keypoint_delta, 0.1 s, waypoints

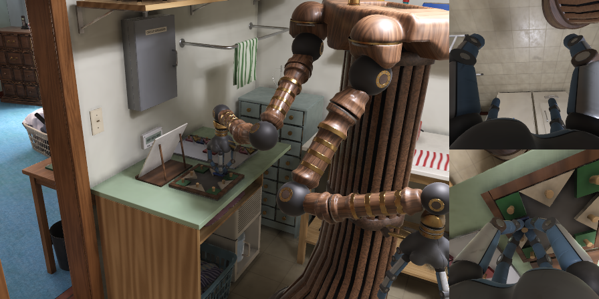R -10 909 1875, 0 100 0, -100 0 6, 9, tips 0 -14 178, 15 0 178, 0 15 178, -13 0 179. L 539 822 955, 0 100 0, -23 0 97, 195, tips 0 110 179, 110 0 179, 0 -110 179, -110 0 179. Base. Camera 959, 0 39 92, 100 -1 0

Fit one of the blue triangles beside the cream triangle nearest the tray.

R500504500492501501509501500t500507496i488500493m500488493r512500493 L500500501499500499500498499 B500500500
